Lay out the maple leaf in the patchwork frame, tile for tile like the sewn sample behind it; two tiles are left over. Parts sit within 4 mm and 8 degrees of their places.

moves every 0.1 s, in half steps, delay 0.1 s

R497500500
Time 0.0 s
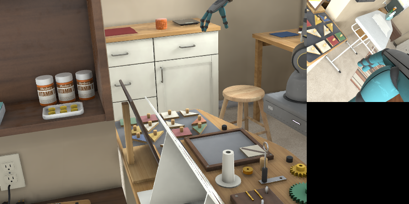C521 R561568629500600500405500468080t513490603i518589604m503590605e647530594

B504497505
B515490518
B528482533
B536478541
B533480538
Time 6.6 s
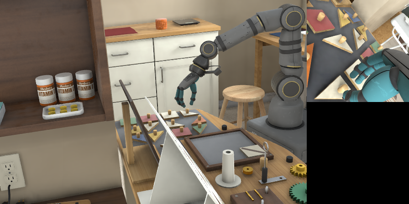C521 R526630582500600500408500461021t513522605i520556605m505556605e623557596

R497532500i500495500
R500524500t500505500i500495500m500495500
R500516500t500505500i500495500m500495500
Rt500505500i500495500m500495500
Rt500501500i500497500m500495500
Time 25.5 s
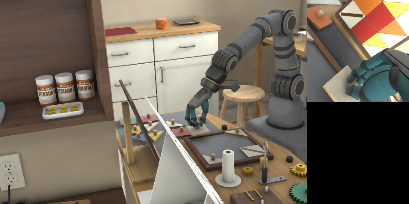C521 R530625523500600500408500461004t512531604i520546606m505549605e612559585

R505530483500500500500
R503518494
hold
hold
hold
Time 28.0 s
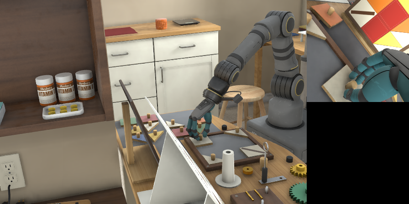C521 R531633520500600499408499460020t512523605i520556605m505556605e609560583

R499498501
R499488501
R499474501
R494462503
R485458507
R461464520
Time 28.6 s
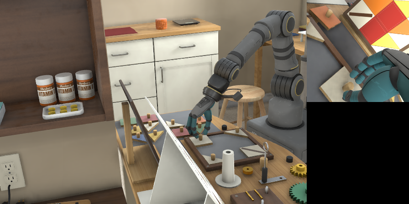C521 R531631520500600499408499460022t512522605i520557606m505557605e610559583

R433474535501502499500
R399486552
R373492564501504499500
R359498570501506501500
R361500568
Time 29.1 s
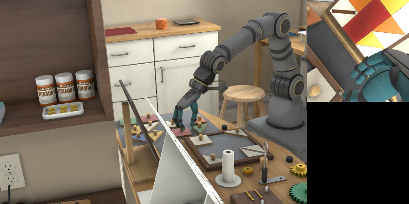C521 R518626527501600499408500461022t512522605i520557606m505557605e604561583

R379506561501504501500
R404512549
R435520535500502500500
R463522520
R482518510
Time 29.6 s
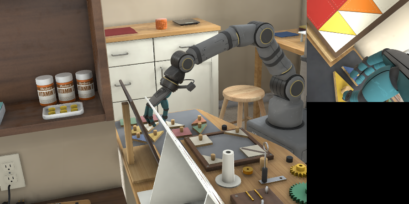C521 R496627538501600500407501464022t512522605i520557606m505557605e589569581

hold
hold
hold
hold
R500514500
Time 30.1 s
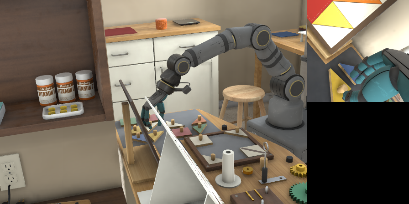C521 R494629539500600500407500464022t512522605i520557606m505557605e589569581

R500526500t500504500i500496500m500497500
R501536501t500507500i500494500m500495500
R501534501i500494500
R501524501t500506500i500493500m500495500
R500514500t500506500i500493500m500495500
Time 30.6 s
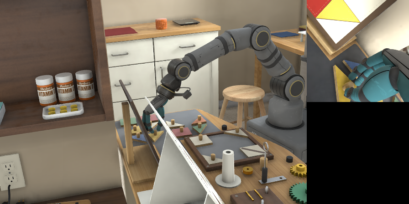C521 R495634539500600500407500464011t512528605i520551606m505552605e588570581

R500508500t500505500i500493500m500495500
Rt500501499i500498499m500495500
Rt501505498i499496498m500499499
Rt502510497i498495498m500498498
Rt502511497i498494498m500498498
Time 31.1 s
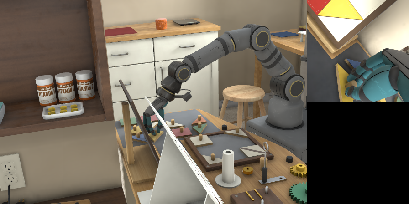C521 R495635539500600500407500464005t512530605i520548606m505548605e588570581

hold
R499498501m500497499
R499490501
R500480500
R504466499500498500500
R514456497500492500500
R532450493500478500500
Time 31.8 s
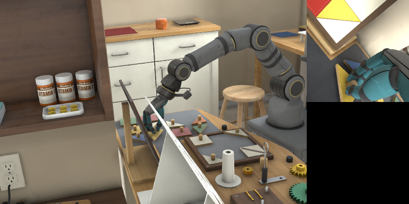C521 R495633539500600500407500464005t512531605i520548606m505549605e588570581

R556452488500462500500
R589462481500442500500
R610474476500428500500
R627484473500418500500
R633492470500412500500
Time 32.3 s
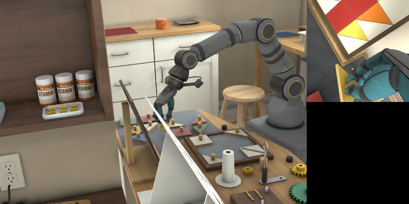C521 R506626536500600500419500442005t512531605i520548606m505549605e595564587

R637496469500410500500
R637500469499410499500
R637500469499410499500
R637500469499410499500
R633500470499412499500
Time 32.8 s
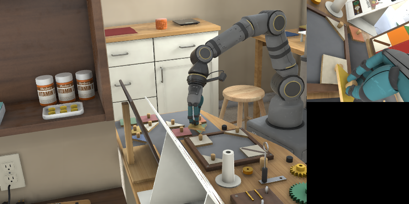C521 R531625530499600500463500407005t512531605i520548606m505549605e605560592

R626500472500418497500
R607504476500430497500
R585510482500444497500
R556524488500462497500
R532534493500476497500
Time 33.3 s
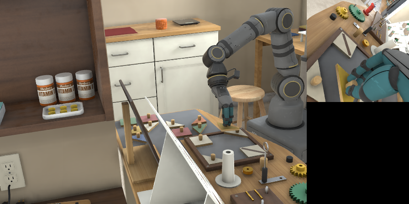C521 R555625525499600500516500401005t512531605i520548606m505549605e611558591

R516532496
hold
hold
hold
hold
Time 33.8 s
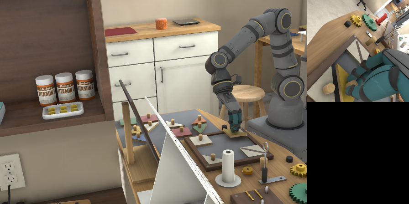C521 R558630524500600500523500403005t512531605i520548606m505549605e610558591

R500502503499502499500
R503504503
R503510503
R501516501499502499500
R501518504
R501516507t501507498i499496499
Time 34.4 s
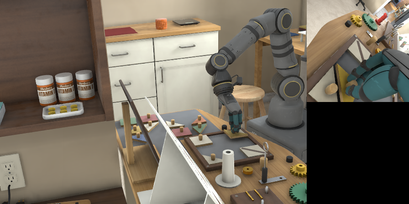C521 R559631524501600499522499402005t512531605i520548606m505549605e610558591

R501510507t500502500i500498500m500499500
Rt500499500i500501500m500501500
R500502503t500499500m500501500
Rt500498500i499502500m500502500
Rt500497500i499503500m500503500
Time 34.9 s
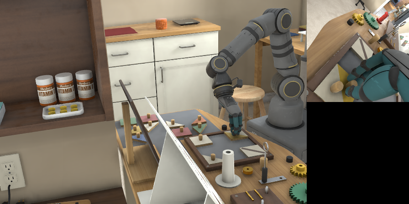C521 R559633525501600499522499402008t512529605i520549606m505550605e610558591

Rt500495500i500508500m500506500
Rt501494499i500509498m500509499
Ri500506499m500506500
Ri500502499m500501500
R500498500i500499500
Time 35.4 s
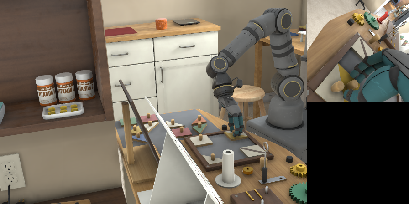C521 R559633525501600499522499402022t513523604i520558605m505559605e610558591

R500488500
R499474501
R494462503
R487458510
R471464524
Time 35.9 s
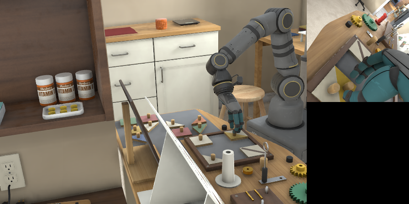C521 R559630525501600499522499402022t513522604i520557605m505557605e611558591

R452474543500502500500
R427484563
R412492579501504501500
R402498586
R402500586501504501500
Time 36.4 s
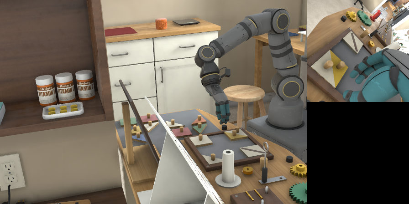C521 R546626536501600499520499402022t513522604i520557605m505557605e606559593

R415506576e447520523
R433512560501502501500e454518522
R454520542
R473522524
R486518511
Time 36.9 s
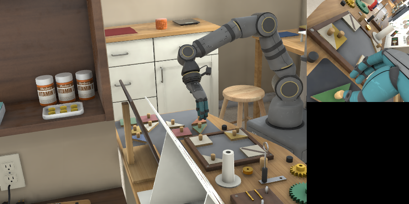C521 R534627547500600500519500402022t513522604i520557605m505557605e598562596

hold
hold
hold
hold
R500514500
R503528500t500501500i500498500m500497500
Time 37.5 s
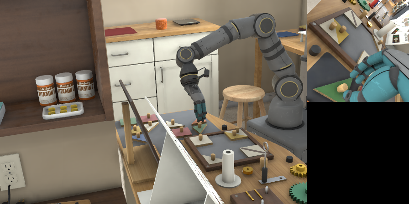C521 R533630548500600500519500402022t513522604i520557605m505557605e597563597

R503536500t500504500i500496500m500495500
R503532500i500496500m500495500
R500524500i500496500m500495500
Rt500503500i500496500m500495500
Ri500496500m500495500
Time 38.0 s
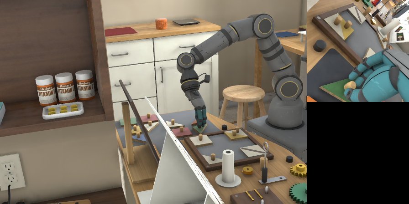C521 R534635548500600500519500402013t513526604i520552605m505551605e596563597

Rt500503500i500495500m500495500
Rt500503501i500495500m500495500
Rt500499500i500495500m500500499
Rt500502499i500499499m500498498
Rt501507497i499498498m500497498
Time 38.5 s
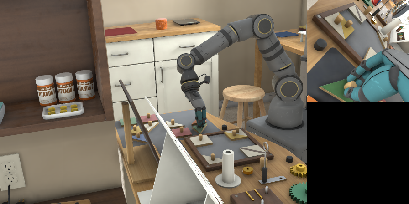C521 R534635548500600500519500402007t513526605i520547606m505546605e595563597

Rt501507498i499500499m500498499
R500492500i499499500m500498500
R500480500t500505499i499498500
R500466497500504500500i499497499
R500454494500508500500m500497499
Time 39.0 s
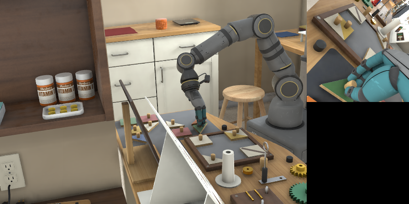C521 R534633548500600500519500402006t513528604i520548606m505546606e596563597

R503452483500516500500
R503454472500526500500
R505464455500540500500
R505474443500552500500
R508484435500560500500i500497499
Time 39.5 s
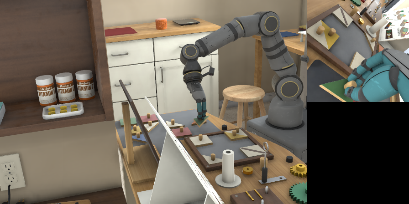C521 R534626542500600500501500400006t513528604i520548605m506546605e602561595

R508492432500562500500t500506498
R508496432499564501500
R506498431499564501500
R508500432499564501500t500507498m499497498
R509500431499564501500i499496499m499496498
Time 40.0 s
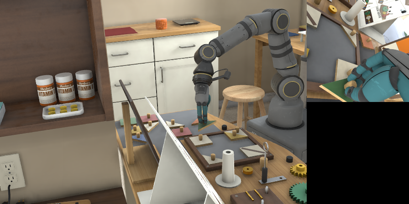C521 R535625530500600501464501407006t513528604i520548605m506546605e608559592

R509498431499564501500
R508498429499564501500m500497499
R508498429497564500500
R508498429497564500500
R508498429497566500500
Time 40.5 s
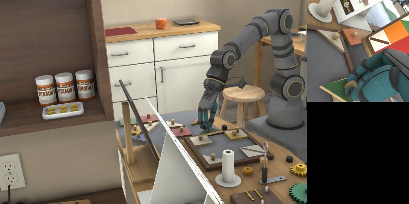C521 R537625517501600501429501429005t513529604i520547605m505545605e610559589

R506498431499566501500
R506498431499566501500
R505496432500566503500
R505498432500564503500
R505498438500560503500
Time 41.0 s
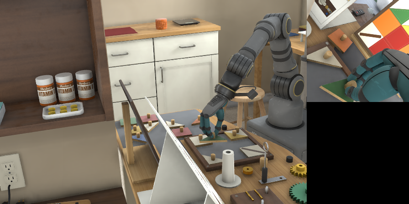C521 R539625504501600500407501464005t513529604i520547605m505545605e606561580

R504504448499552501500
R504510459499540501500
R503524472499528501500
R503532483
R501530493
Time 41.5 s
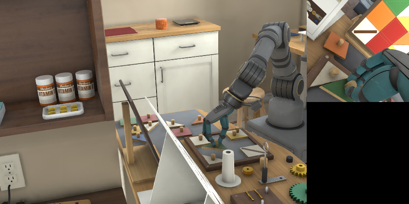C521 R539627494500600500400500494005t513529604i520547605m505545605e602568567

hold
R499508501
hold
hold
hold
R503500500503500508500
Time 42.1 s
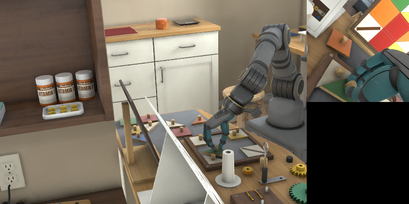C521 R540630494500600500400500495005t513529604i520547605m505545605e602568567

R506504500504500516500
R506506500504500516500
R504510501503500511500
R500510503
R499514501
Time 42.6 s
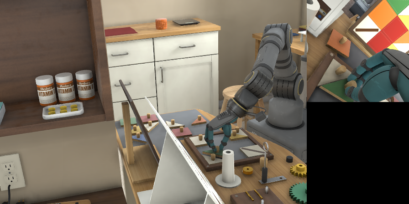C521 R540631494493600502400493495005t513529604i520547605m505545605e603568566

R499512499
R496510496t500505499i499497499m500498499
R497508497t500502500i500499500m500499500
R497506497t500499500i500501500m500501500
Rt500499500i500501500m500502500
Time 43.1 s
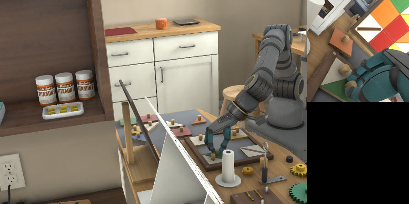C521 R540633494492600502400492495006t513528604i520548606m505546606e603568565

Rt500498500i500502500m500502500
Rt500498500i500503500m500503500
Rt500494500i500507500m500508500
Ri500507500m500509500
Rt500497500
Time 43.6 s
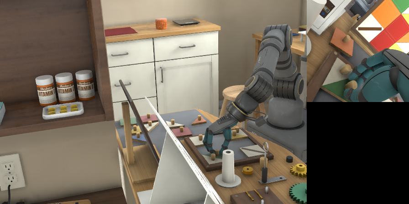C521 R540634493492600502400492495019t513523604i520554606m505553605e603569565

hold
R499496501
R499486501
R499474501
R493462499500496500500
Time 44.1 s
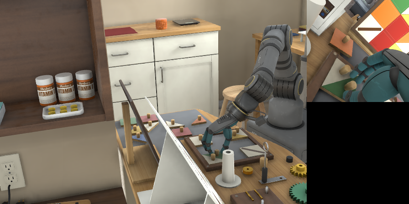C521 R540632493492600502400492495022t513522604i520557606m505557606e603569565

R486458492500490497500
R464462476499476496500
R442472460499458493500
R412484442500440492500
R396492429498428490500
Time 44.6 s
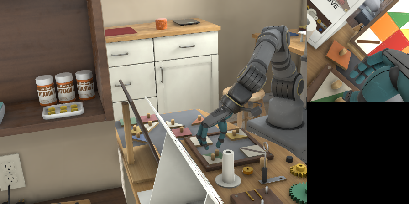C521 R535626490494600501402495482022t513522604i520557606m505557606e601569565

R396502432498430490500
R409510444499440493500
R437518464499460496500
R460522481499476499500
R480518492
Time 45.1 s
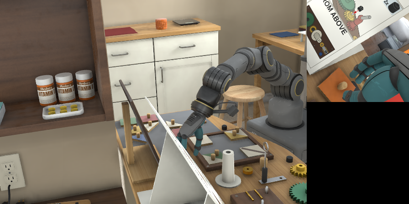C521 R518627478500600501416500446022t513522604i520557606m505557606e585585559

hold
R497504500
hold
hold
hold
R501512501
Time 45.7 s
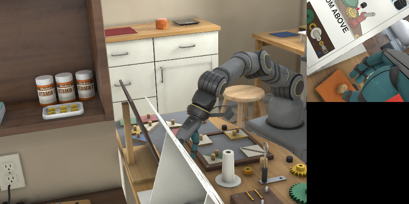C521 R517629478500600500418500443022t513522604i520557606m505557606e583589558

R503524500t500503500i500496500m500497500
R503532500t500505500i500494500m500494500
R501532501t500505500i500494500
R501524501t500504500i500493499m500494499
Rt500504500i500493499m500494499
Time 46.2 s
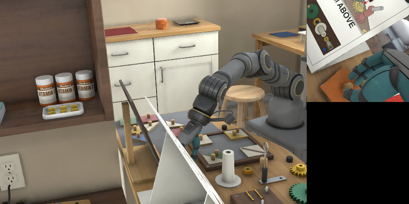C521 R517633477500600500418500443014t513526604i520552606m505552606e583588558

R499506501t500504500i500494500m500495500
Rt500502500i500495500m500495500
Rt500503499i499500499m500500499
Rt501507497i499498498m500498498
Rt501509497
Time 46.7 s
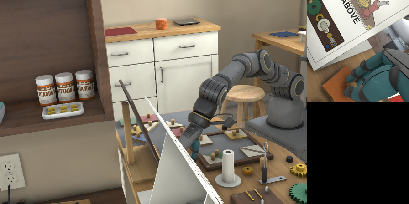C521 R517635477500600500418500443006t513528605i520546605m505548605e583588558

Ri499497499m500496499
R499498501i499496499
R499490501
R501478501
R507464504
R516452507499502499500
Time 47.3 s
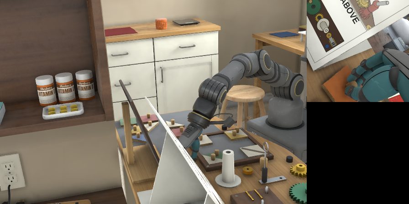C521 R517635478500600500418500443005t513529604i520546605m506548605e583588558

R536450518499506499500
R563452530500510500500
R594462547500514500500e562402560
R618474559500518500500e580396570
R629486568500522500500e590404571
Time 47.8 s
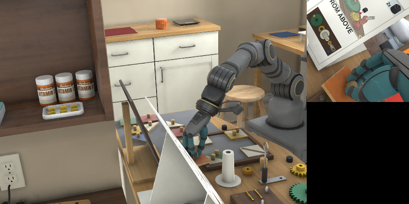C521 R525626481500600500415500447005t513529604i520546605m506548605e589578563

R629496568501522499500
R612504560501520499500
R590512548501516499500
R560524530
R536534518
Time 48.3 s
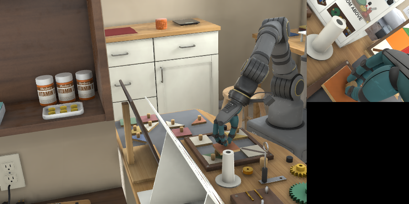C521 R548625492499600500409499458005t513529604i520546605m506548605e605563575

R517530508
hold
hold
hold
hold
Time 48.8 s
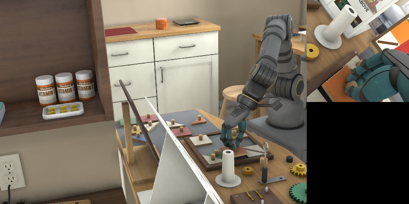C521 R552630494500600500408500460005t513529604i520546605m506548605e607562576

hold
R500502503500498506500t500506499m499495498
R503504503502496510500
R503506503500496511500
R501506501
R500510500
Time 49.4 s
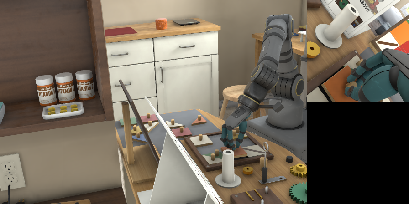C521 R553630494496600501409497459005t513529605i520546605m505547605e608562576

R499512501
R500512500
R500510497t500506498i499498499m500498498
R500508497t500502500i500499500m500499500
Rt500499500i500501500m500501500
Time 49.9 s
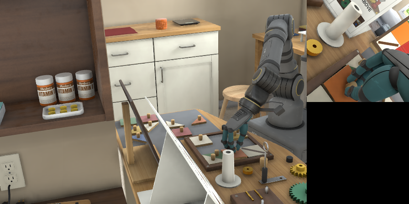C521 R553633494495600500409495458005t513528605i520546605m505547605e608562576

R500504500t500498500i500501500m500501500
Rt500498500i500502500m500502500
Rt500497500i500503500m500502500
Rt500495500i500507500m500507500
Ri500508500m500507500
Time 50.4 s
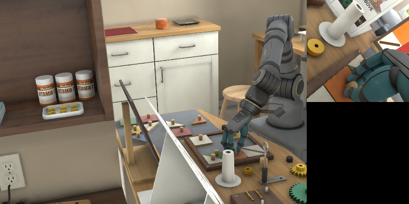C521 R553633494494600500409495458010t513526605i520548605m505549605e608562575

hold
Rm501503500
R499496501
R499486501
R499474501
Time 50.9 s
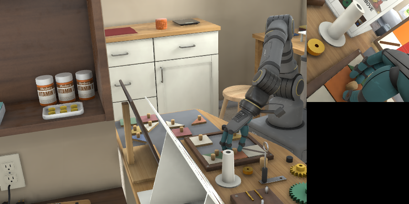C521 R553633494495600500409495458022t513522605i520556605m505557605e608562575

R494462506
R489458514
R475462537
R460472561501498499500
R439484591500496497500
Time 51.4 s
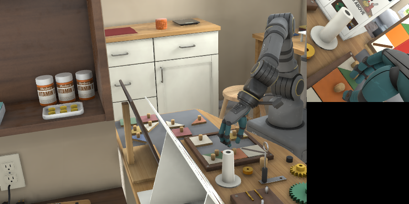C521 R551627496495600500409495458022t513522605i520556605m506557605e609561577

R424492615
R412496630500496497500
R408498637500496497500
R407498638500496497500
R407498638500496497500
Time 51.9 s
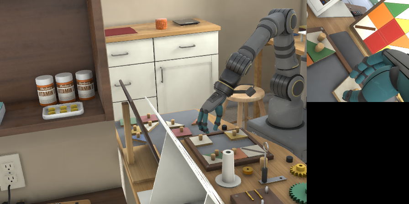C521 R537626518496600500410497456022t513522605i520556605m506557605e613558586

R407500641500496497500
R408498640500496497500
R410500635500496497500
R415500627500496497500
R428506608
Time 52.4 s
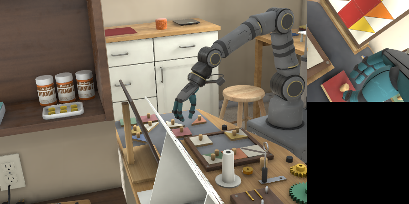C521 R520626544499600500411499454022t513522605i520556605m506557605e611558591

R442512588
R461518560501498499500
R478522534
R489518517
R496512507
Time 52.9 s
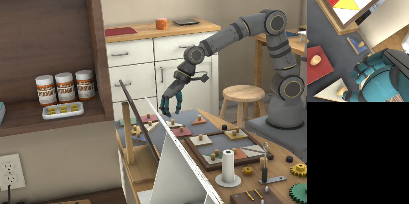C521 R511628558500600500412500452022t513522605i520556605m506557605e605560593

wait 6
R499500499
hold
hold
hold
R500512500
